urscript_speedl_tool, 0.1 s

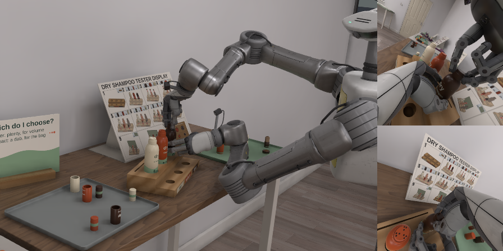R -26 496 1679, -1 100 -1, -42 1 91, 19, tips 16 32 134, 26 66 135, 7 68 135, -11 46 60. L -19 571 1676, -83 37 41, 44 0 90, 38, tips 14 -24 134, 26 -77 135, 7 -78 135, -11 -47 60. Base. Camera 1497, 2 28 96, 100 -7 0

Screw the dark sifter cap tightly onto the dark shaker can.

speedl(in_tool([0.000, 0.000, 0.000, 0.01, -0.04, 1.67]), a=5) # right
rq_move(245) # right
set_thumb([0.000, 0.000, 0.000]) # right
set_index([0.000, 0.000, 0.000]) # right
set_middle([0.000, 0.000, 0.000]) # right
set_ring([0.000, 0.000, 0.000]) # right
speedl(in_tool([0.000, 0.000, 0.000, 0.00, 0.00, 0.00]), a=5) # left
rq_move(198) # left
set_thumb([0.000, 0.000, 0.000]) # left
set_index([0.000, 0.000, 0.000]) # left
set_middle([0.000, 0.000, 0.000]) # left
set_ring([0.000, 0.000, 0.000]) # left
set_base([0.000, 0.000, 0.00])
